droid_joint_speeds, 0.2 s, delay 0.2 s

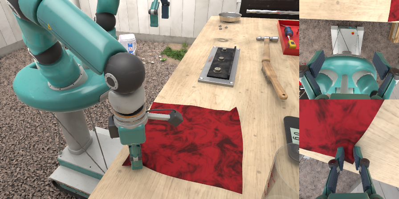R joints 22 37 74 -20 63 -42, 529 -435 876, 0 2 -100, 47 -88 -2, 21. L joints -39 31 77 -16 85 42, 438 -16 1078, 0 0 -100, 0 -100 0, 96. Torso joints 489. Camera 706 -722 1281, -34 74 -57, 92 39 -5

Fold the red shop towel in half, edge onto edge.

[-0.04, -0.03, 0.11, -0.06, -0.05, 0.10, 0.94, 0.00, 0.00, 0.00, 0.00, 0.00, 0.00, 0.00, 0.000]
